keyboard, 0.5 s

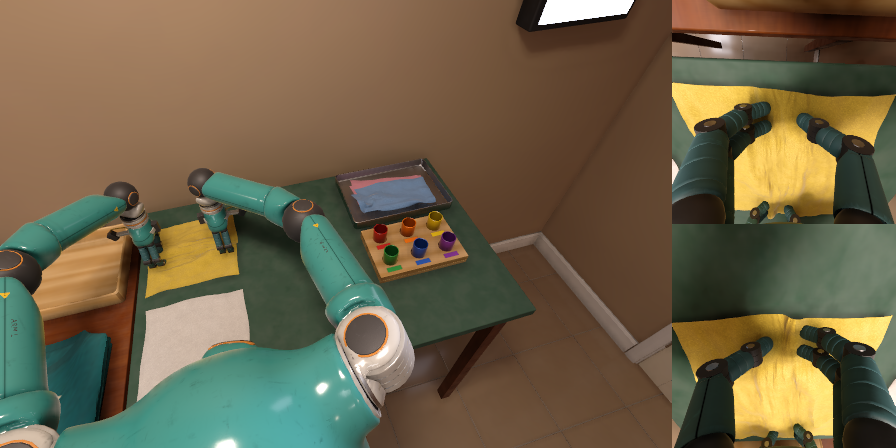R -335 819 651, 0 100 -1, 28 -1 -96, 26, tips 0 -21 144, 12 24 146, -12 21 146. L -520 819 603, 0 100 -1, -26 1 97, 27, tips 0 22 144, 12 -22 146, -12 -21 145. Base. Camera 1685, -1 75 66, 100 1 0

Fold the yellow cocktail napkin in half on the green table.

R> z2 thumb 0 -4 2 index 0 0 1 middle 0 3 1 L> x7 thumb 0 -1 1 index 0 1 0 middle 0 0 1
